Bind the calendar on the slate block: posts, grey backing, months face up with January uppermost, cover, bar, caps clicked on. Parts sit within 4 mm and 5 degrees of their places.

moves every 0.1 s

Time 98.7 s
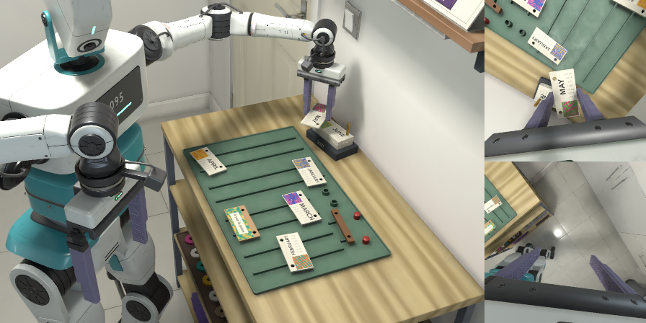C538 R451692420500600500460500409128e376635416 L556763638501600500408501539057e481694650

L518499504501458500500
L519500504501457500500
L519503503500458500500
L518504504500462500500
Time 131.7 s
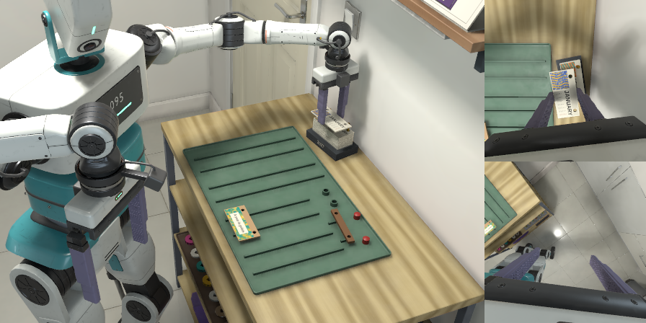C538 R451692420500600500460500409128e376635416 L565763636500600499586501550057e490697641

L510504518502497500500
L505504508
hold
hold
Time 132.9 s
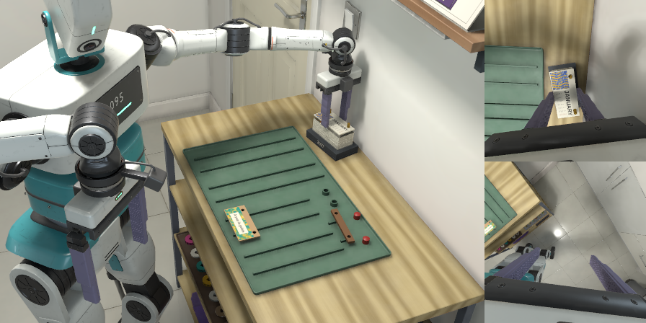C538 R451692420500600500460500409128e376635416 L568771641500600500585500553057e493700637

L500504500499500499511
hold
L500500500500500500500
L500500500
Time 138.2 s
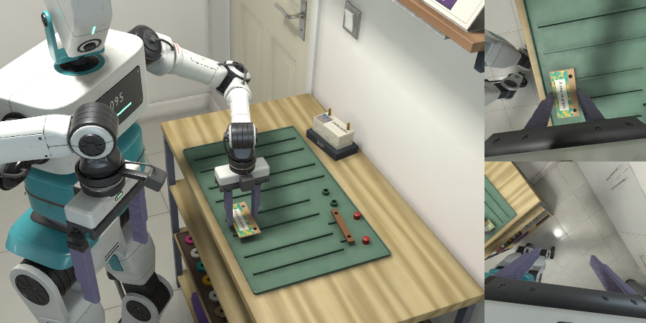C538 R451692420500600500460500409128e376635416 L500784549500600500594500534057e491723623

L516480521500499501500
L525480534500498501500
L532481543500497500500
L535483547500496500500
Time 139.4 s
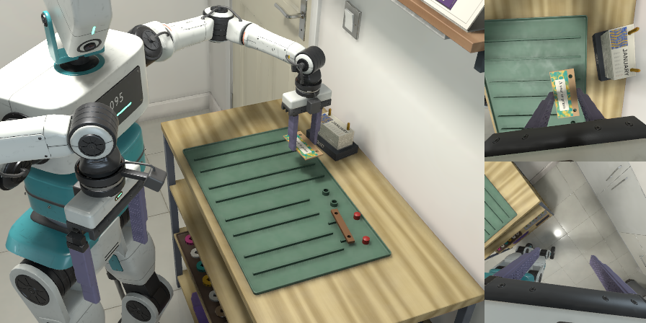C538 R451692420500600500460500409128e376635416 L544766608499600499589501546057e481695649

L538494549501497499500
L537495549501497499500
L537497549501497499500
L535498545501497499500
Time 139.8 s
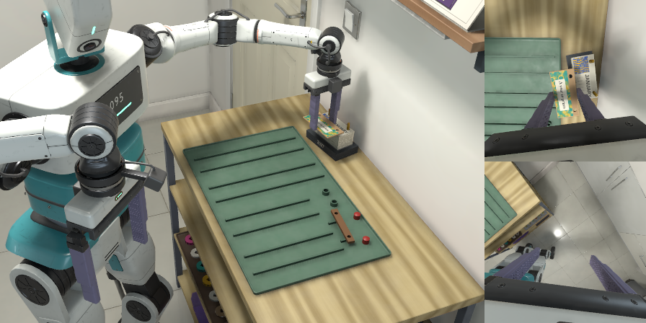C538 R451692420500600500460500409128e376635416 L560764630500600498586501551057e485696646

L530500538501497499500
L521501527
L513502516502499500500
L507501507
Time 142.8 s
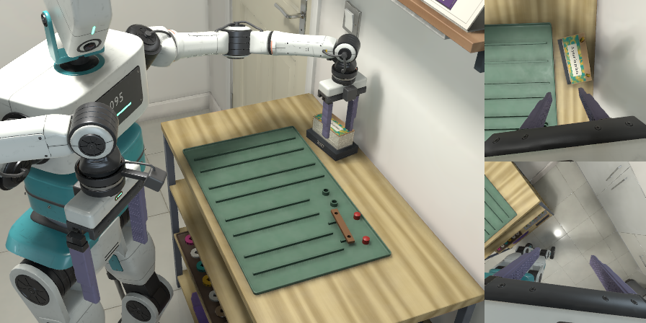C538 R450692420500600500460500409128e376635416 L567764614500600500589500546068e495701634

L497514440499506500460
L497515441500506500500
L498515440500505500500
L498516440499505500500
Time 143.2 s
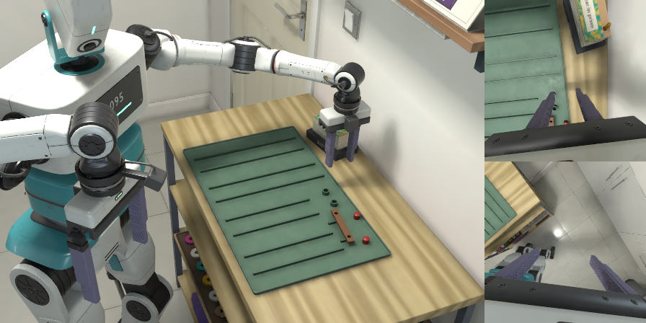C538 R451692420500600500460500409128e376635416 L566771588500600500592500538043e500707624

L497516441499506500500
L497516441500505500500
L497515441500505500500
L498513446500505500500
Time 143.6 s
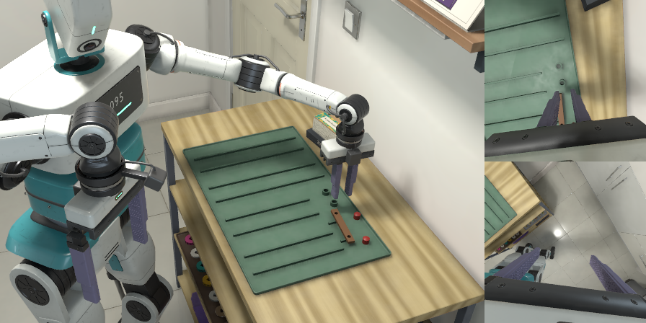C538 R451692420500600500460500409128e376635416 L565778562499600500595500531028e505711607

L499510454499504499500
L498506467499503499500
L499503480
L500501491500501500500
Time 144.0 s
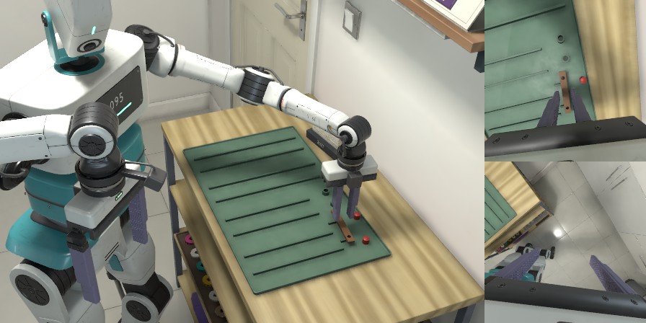C538 R451692420500600500460500409128e376635416 L565781547500600500597500526028e507712595

hold
L500500500
hold
L500501500
L500506500
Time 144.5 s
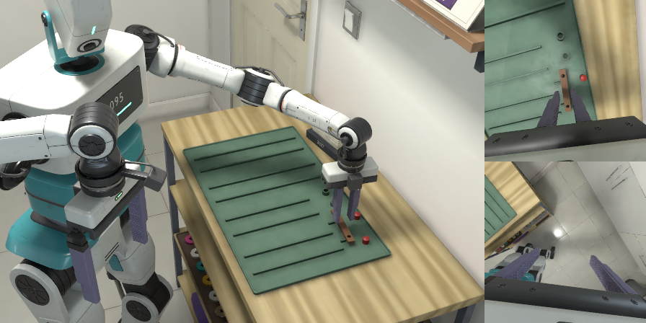C538 R451692420500600500460500409128e376635416 L565781546500600500597500526028e507712595

L500512500
L500515500
L501513500
L501508500
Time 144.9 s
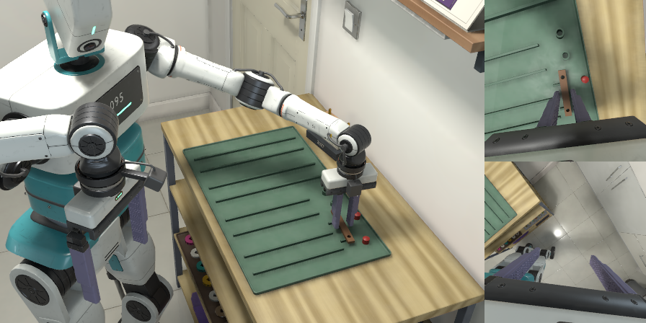C538 R451692420500600500460500409128e376635416 L565786546500600500597500526028e507714593

hold
hold
L500500500500500500472
hold
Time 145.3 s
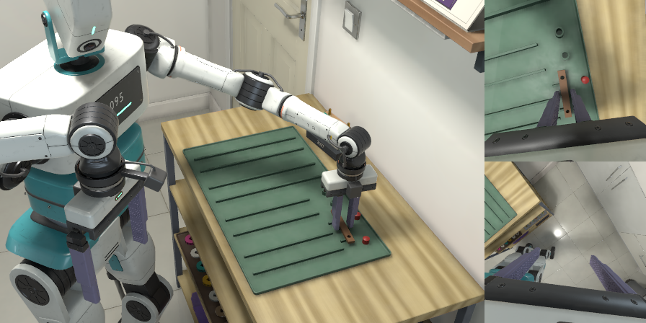C538 R451692420500600500460500409128e376635416 L565787546500600500597500526028e507714593

L500501500
hold
hold
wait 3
L500494500
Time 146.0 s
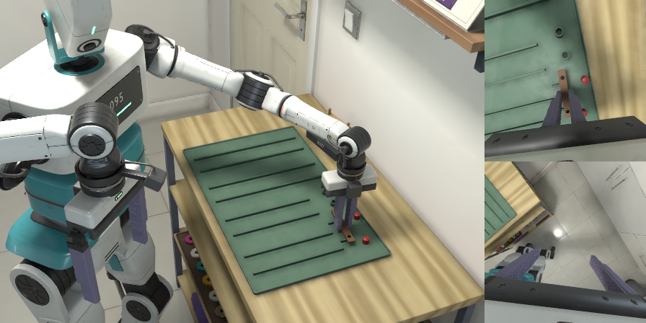C538 R451692420500600500460500409128e376635416 L565787546500600500597500526017e507714593

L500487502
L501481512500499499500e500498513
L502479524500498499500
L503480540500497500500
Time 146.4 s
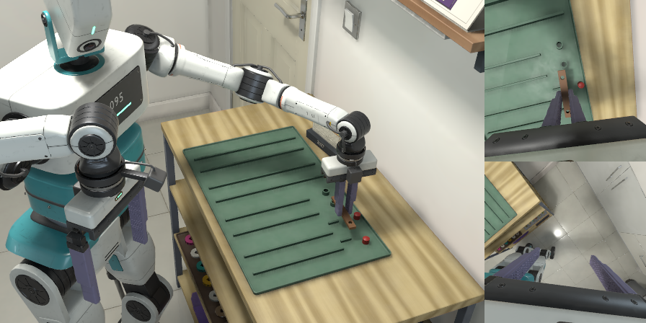C538 R451692420500600500460500409128e376635416 L566779553501600500596499527017e506713599

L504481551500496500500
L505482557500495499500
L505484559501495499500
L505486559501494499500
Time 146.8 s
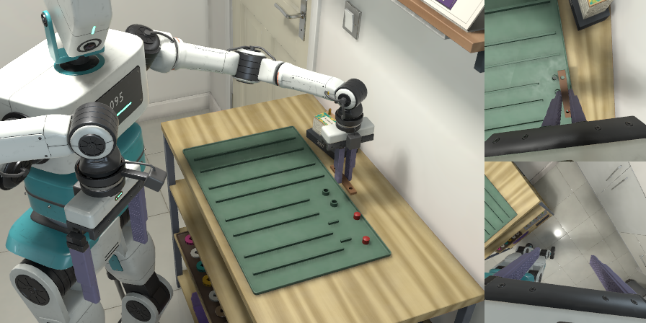C538 R451692420500600500460500409128e376635416 L567771578503600501594497535018e503709617

L504487559501494499500
L505487559501495498500
L505488560501495498500
L505490560500495499500
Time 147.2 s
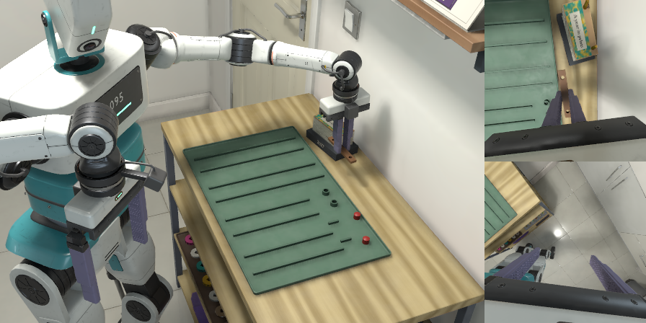C538 R451692420500600500460500409128e376635416 L569766605505600502591495542017e497703631

L506491560500495499500
L505492560501494498500
L505493559501494498500
L505495555501495498500
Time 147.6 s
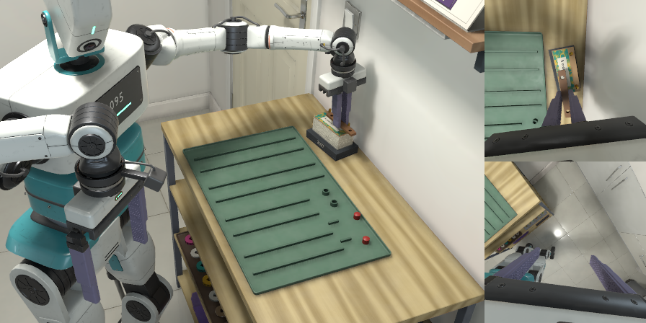C538 R450692420500600500460500409128e376635416 L571763631507600502587493550017e492699639

L504498547501496499500
L503502532501498499500
L502504518501499499500
L500503509
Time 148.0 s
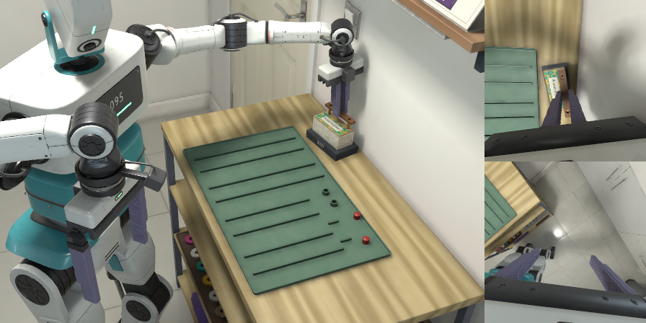C538 R451692420500600500460500409128e376635416 L572763643508600503585491552017e491697640

L500501503500499500500
hold
hold
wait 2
L500503500
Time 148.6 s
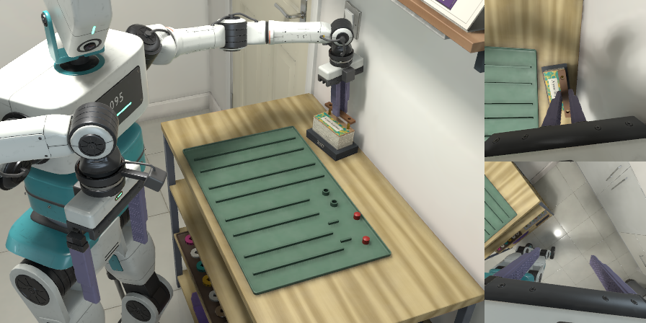C538 R451692420500600500460500409128e376635416 L572763643508600503584491553017e491697640

L500506500
L500507500
L500508500
L500509500
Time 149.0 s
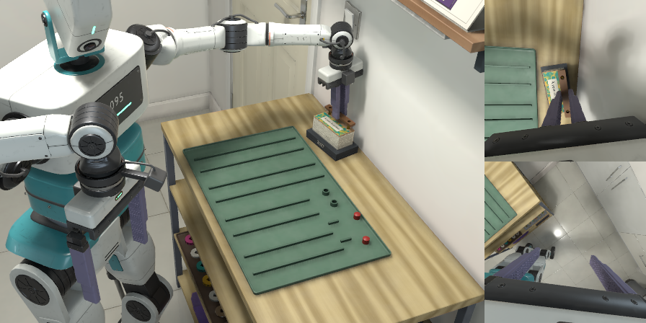C538 R451692420500600500460500409128e376635416 L572766643508600503584491553017e491698640

L500509500
L500506500
L500503499500500500511
hold
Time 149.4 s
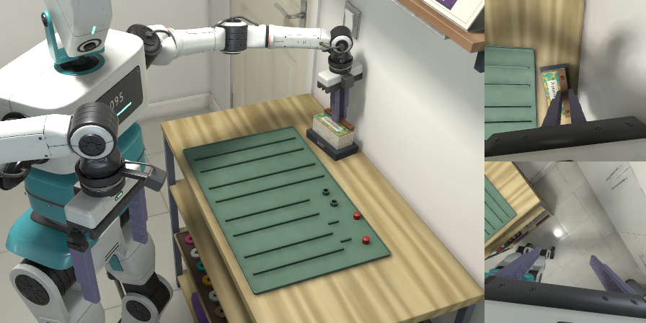C538 R451692420500600500460500409128e376635416 L572769643508600503585491553017e491699639

L500500500
hold
hold
hold
L500493500
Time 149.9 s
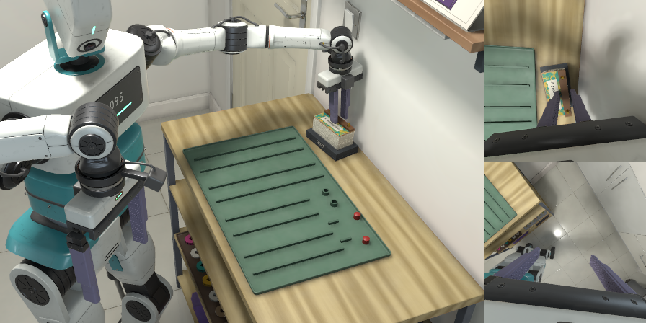C538 R451692420500600500460500409128e376635416 L572769643508600503585491553028e491699639

L500486498500502500500
L500483489500507500500
L501485478501514500500
L502492463502524500500
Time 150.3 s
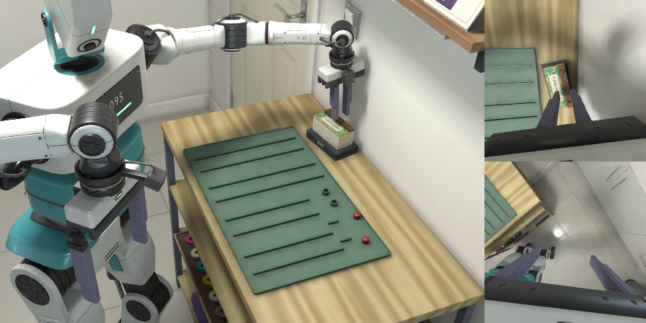C538 R450692420500600500460500409128e376635416 L572763639509600503590491543028e491697640

L502499450502532500500
L502505442502536500500
L502509439502538500500
L503512439502538500500
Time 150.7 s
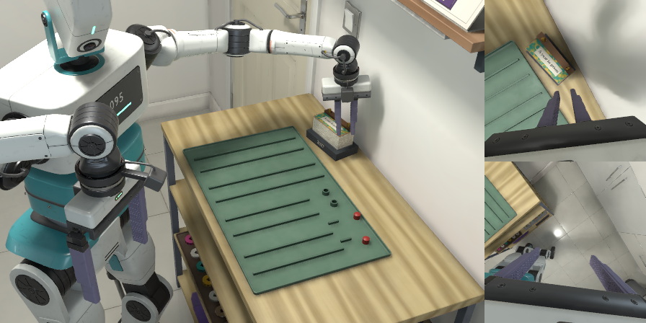C538 R451692420500600500460500409128e376634416 L573764614510599501599490491028e495700635

L503514440502538499503
L503514439502538499500
L502514439503538499500
L502514440503538498500
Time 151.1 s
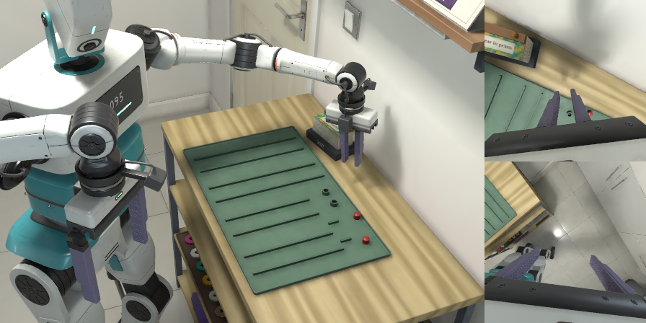C538 R451692420500600500460500409128e376634416 L575770588511599500578491438030e501704624

L503515440503538498500e512512465
L503515440503538498500
L502515440503538498500
L502514441504538498500
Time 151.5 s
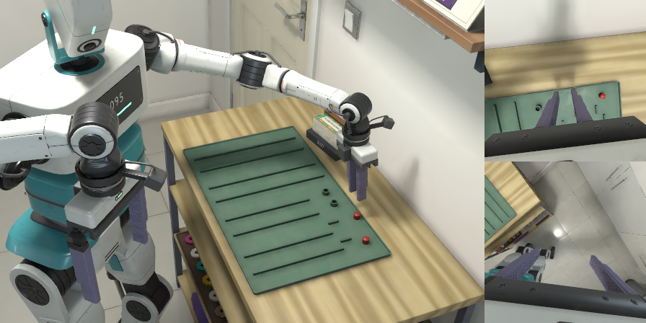C538 R451692420500600500460500409128e376635416 L576777561513599497531493405031e507708607

L503513442504537497500
L503510448503532497500
L502507458503526498500
L501504471502519498500
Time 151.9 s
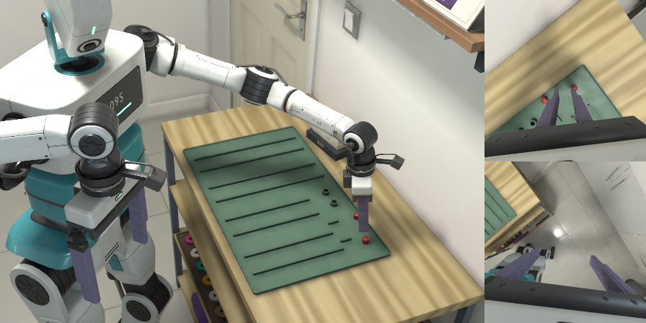C538 R451692420500600500460500409128e376635416 L577782539514599496482499402031e509708588

L500502483501511499500
L500502493500505499500
hold
L500500500500500500500
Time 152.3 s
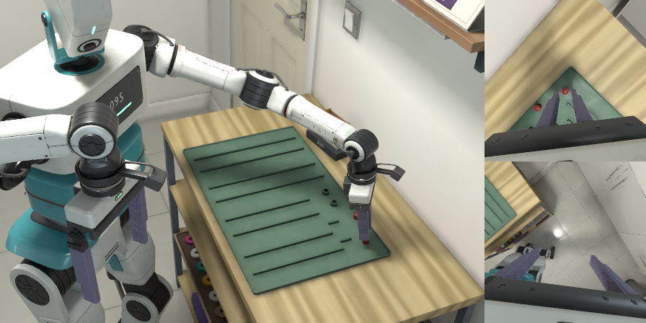C538 R451692420500600500460500409128e376635416 L578782534515599496471500404031e509708585

hold
hold
L501506499
L502512499
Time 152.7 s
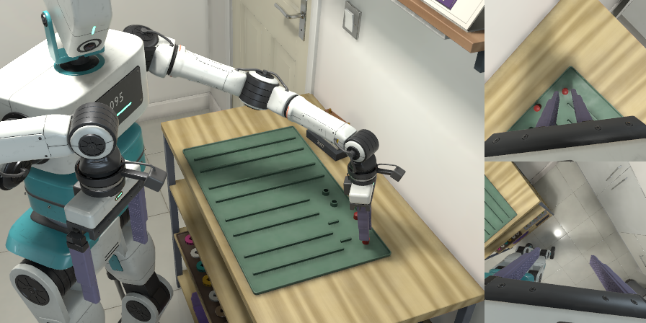C538 R450692420500600500460500409128e376635416 L578783534515599496472500404031e509708584

L503515499
L503513500
L501508500
L501503500
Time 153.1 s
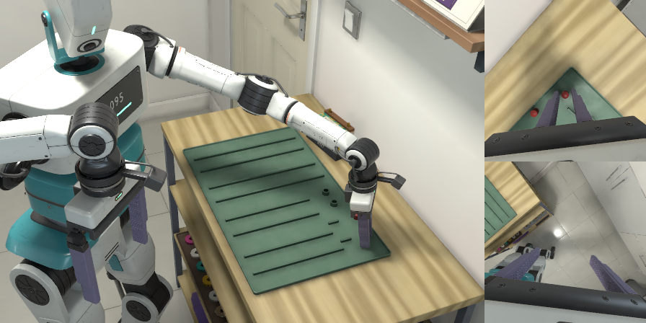C538 R451692420500600500460500409128e376635416 L579788534515599496472500404031e509709580

hold
hold
L500500500500500500469
hold
hold
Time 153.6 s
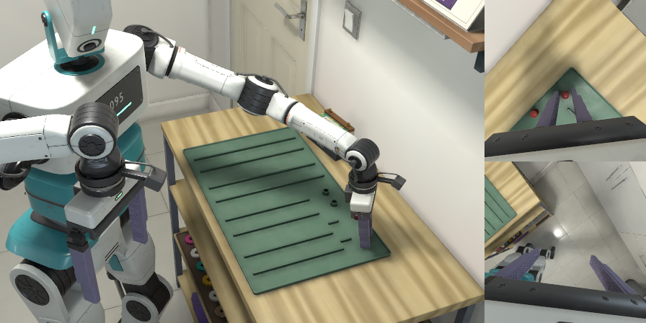C538 R451692420500600500460500409128e376635416 L579788534515599496472500404031e509709580

hold
hold
hold
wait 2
L500493500
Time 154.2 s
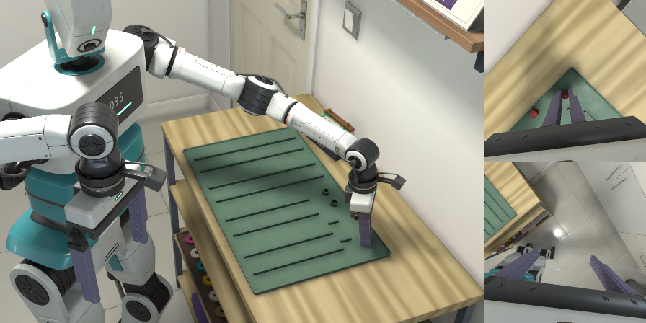C538 R451692420500600500460500409128e376635416 L579788534515599496472500404017e509709580

L500485502
L499478515500498500500
L497475530500496500500
L496476546499494501500
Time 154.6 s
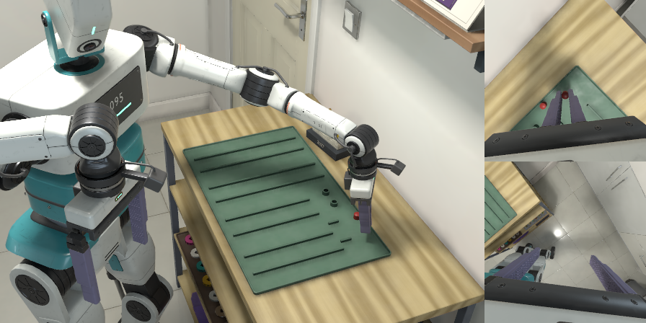C538 R451692420500600500460500409128e376635416 L578780540516599496475501403017e510707590

L494480556499493501500e494498555
L494483561500492501500e490498553
L494485562501492501500
L494486563500492501500
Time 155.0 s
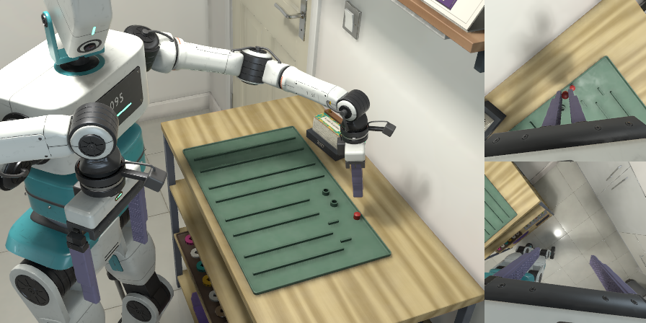C538 R451692420500600500460500409128e376635416 L575772566515599498486500401017e506705614

L494488563500492501500
L494489563500492501500
L494490563500492500500
L494491563500492500500
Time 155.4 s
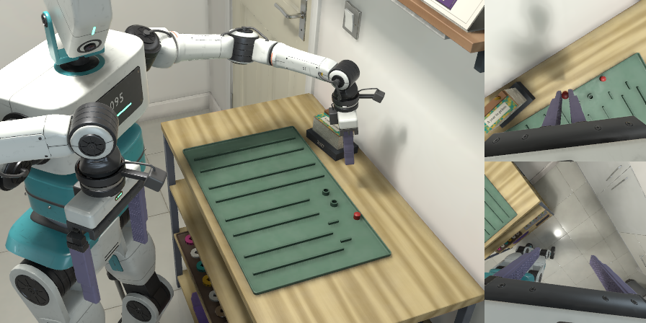C538 R451692420500600500460500409128e376635416 L573767594515599499498499400017e497700632

L494492563501492500500
L494492563501492500500
L494492564501492501500
L494493564500492500500
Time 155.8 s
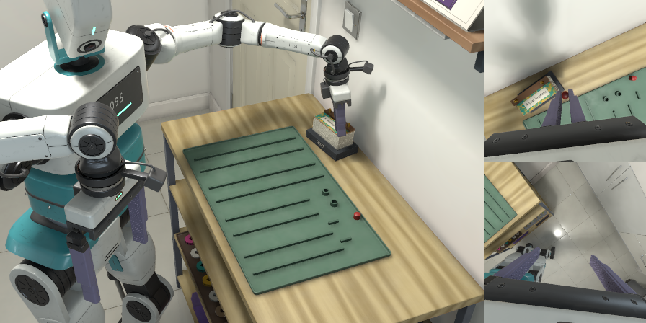C538 R451692420500600500460500409128e376635416 L569763622515599502510500401017e488695644

L494494562500492500500
L494495558500493500500
L495497551501494500500
L497499536501495499500
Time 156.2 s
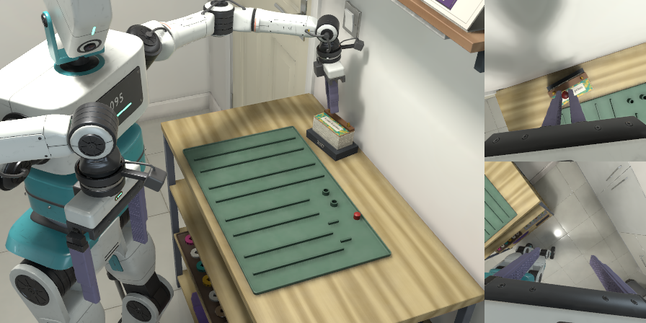C538 R451692420500600500460500409128e376635416 L567761647515599503521500402017e482690650

L498501521
L499503510501499500500
L500504503
L500503500
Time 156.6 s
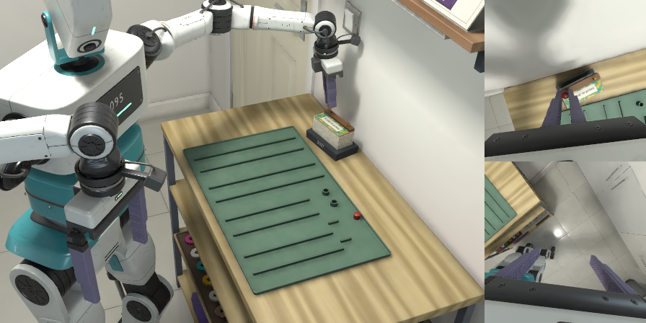C538 R451692420500600500460500409128e376635416 L566762653515599504523500403017e481690650

L500502500
hold
hold
hold
L500504500
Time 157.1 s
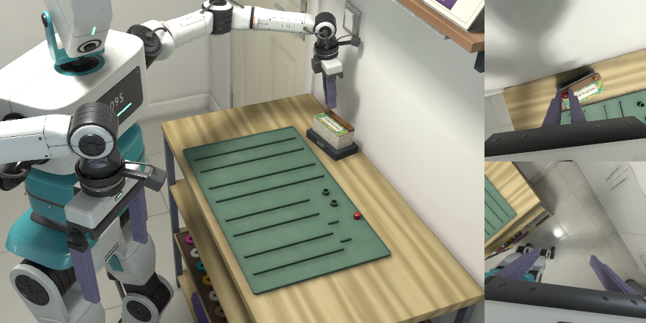C538 R451692420500600500460500409128e376635416 L566762653515599504523500403017e481690650

L500508500499500500500
L500509500
L500509500
L500509500
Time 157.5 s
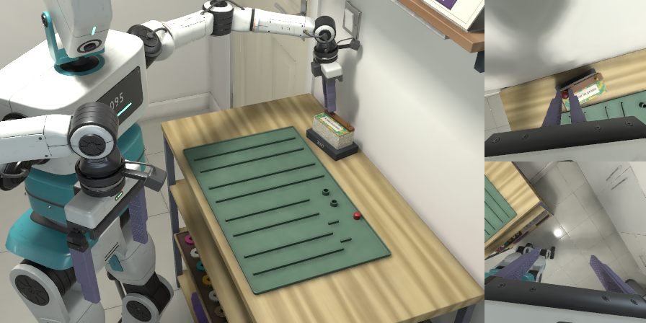C538 R451692420500600500460500409128e376635416 L566766653515599503523499403017e481691650

L500509500
L500512500
L499514500
L499515499
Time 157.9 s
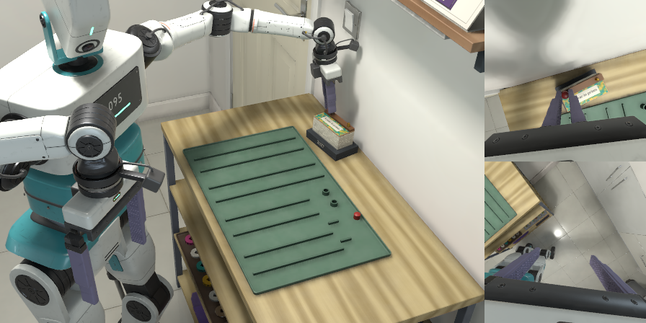C538 R450692420500600500460500409128e376635416 L566767653517599503524499403017e481691650

hold
hold
L499507500
L499501500500500502510
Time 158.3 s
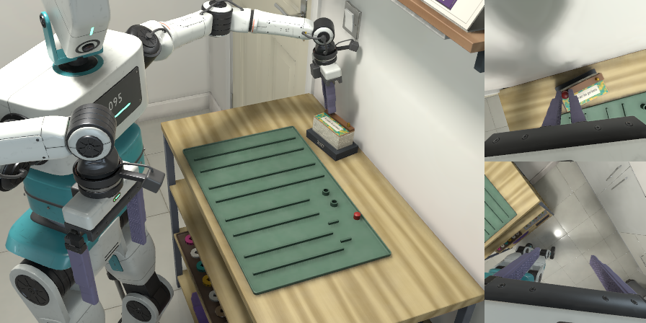C538 R450692420500600500460500409128e376635416 L566767653516599503524499403017e481691650

L500500500
hold
hold
hold
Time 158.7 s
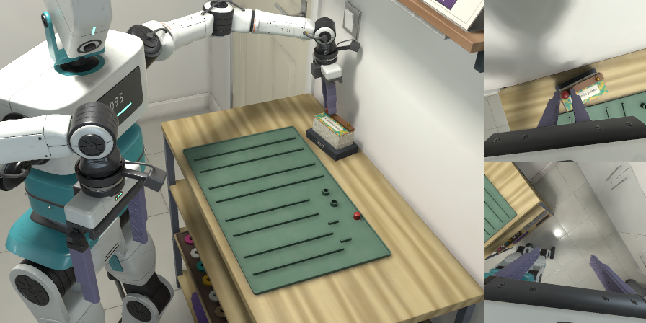C538 R450692420500600500460500409128e376635416 L566767653515599503524500403027e481691650

hold
L500492500
L500485499
L500483494
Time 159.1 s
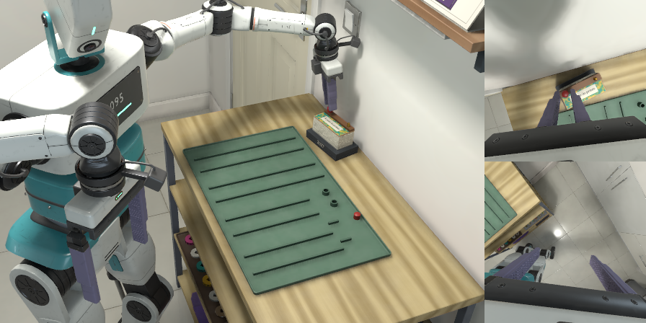C538 R451692420500600500460500409128e376635416 L566763652515599503524500403027e481690650

L501486485
L503494469500500501500
L504503453
L504510443500500501500
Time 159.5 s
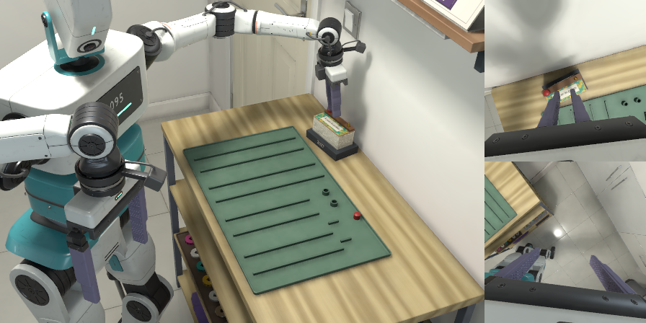C538 R451692420500600500460500409128e376635416 L568761637514599504524500403027e483691649

L504514440499500502500
L504516438
L505517439500500501503
L504518439500500501500
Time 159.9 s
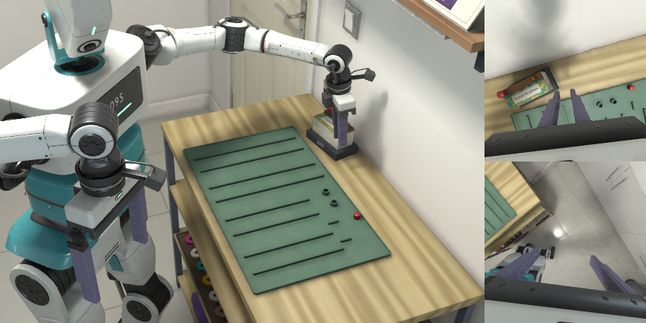C538 R451692420500600500460500409128e376635416 L570768610512599503524500403027e492698640

L505518439499500501500
L504518440499500501500
L504518440500500501500
L504517439500500501500
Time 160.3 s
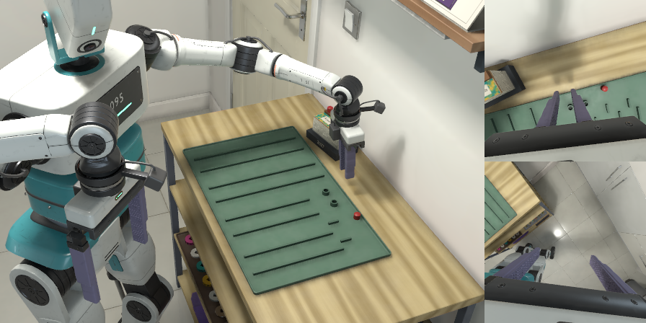C538 R451692420500600500460500409128e376635416 L572776583510599503524500403030e501705624

L505516439499501501500
L505514444499501501500
L503511452
L502507465
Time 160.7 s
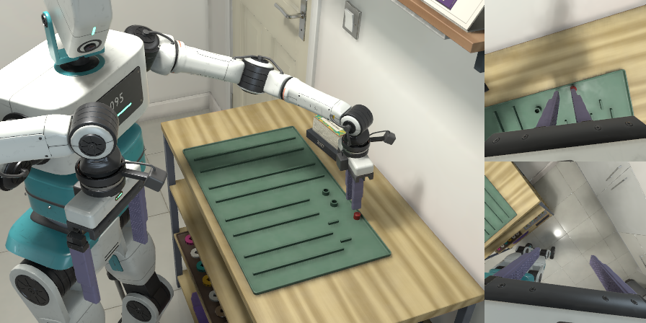C538 R451692420500600500460500409128e376635416 L574782560509600502523500403030e507709605

L502503479500500500500
L501501490
hold
hold
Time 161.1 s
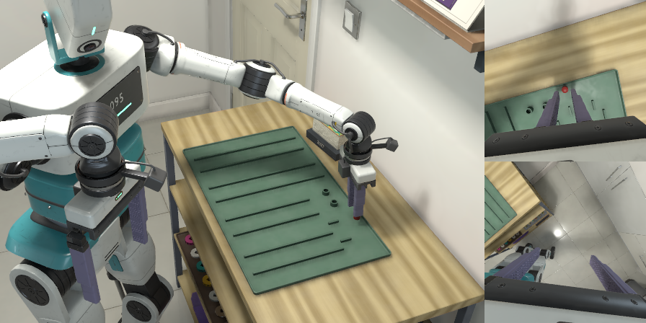C538 R451692420500600500460500409128e376635416 L574782556509600502523500403030e508709599

hold
L501506500
L501512500
L501515500
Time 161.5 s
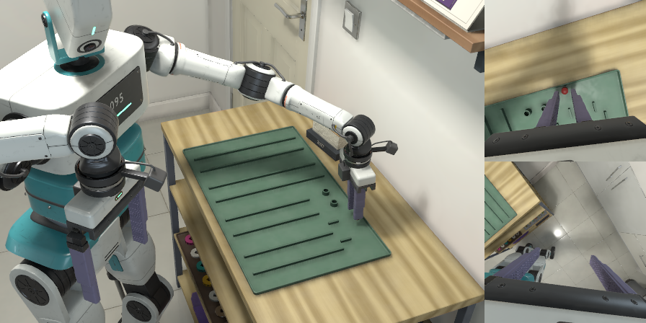C538 R451692420500600500460500409128e376635416 L574785556508600502523500403030e508710598

L501514501
L501509500
hold
hold
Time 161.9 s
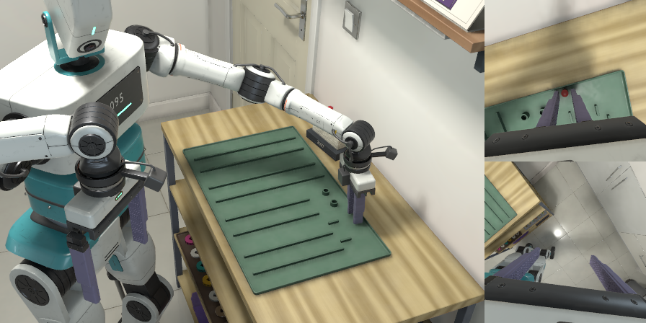C538 R451692420500600500460500409128e376635416 L575789556509600502523500403030e508711597

L500500500499500500470
hold
hold
hold
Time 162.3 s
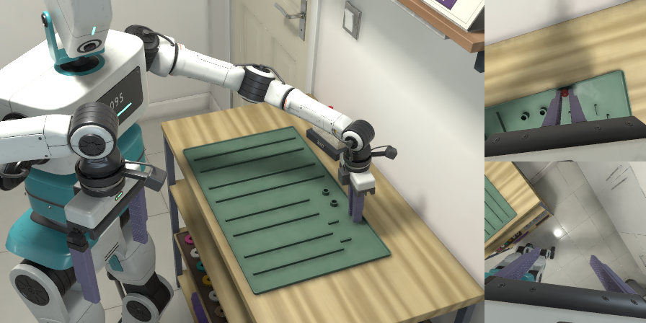C538 R451692420500600500460500409128e376635416 L575789556508600501523499403017e508711597

hold
hold
L500493501
L500485503500499500500
L501479514500498500500
